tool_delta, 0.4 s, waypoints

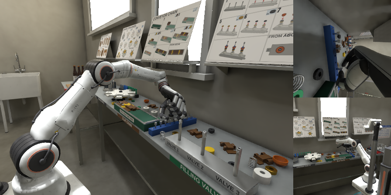R 120 312 735, -32 70 -63, 85 -8 -52, 8, tips 25 45 154, 25 88 156, 9 61 105, -14 57 94, -31 56 84. Base. Camera 364, 0 25 97, 100 -1 0

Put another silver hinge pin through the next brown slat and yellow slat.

R502500502500500500498t500503500i500498500m500500500r500500499l500500500 B500500500
